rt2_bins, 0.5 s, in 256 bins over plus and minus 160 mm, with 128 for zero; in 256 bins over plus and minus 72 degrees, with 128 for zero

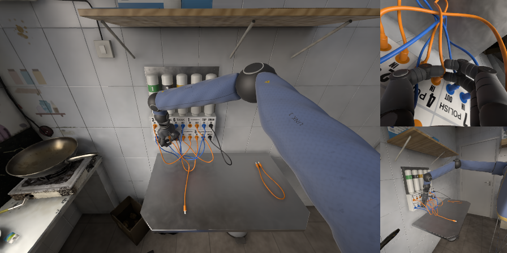R 881 241 196, 37 -1 -93, -59 77 -25, 0, tips 0 -10 155, 15 9 158, -15 10 159. Base. Head 7 31. Camera 146 10 773, 85 11 -51, 13 -99 0

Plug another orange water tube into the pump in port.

0 127 128 129 128 128 128 208 128 117 131 128 136 130 128 138 130 128 128 128 128 128
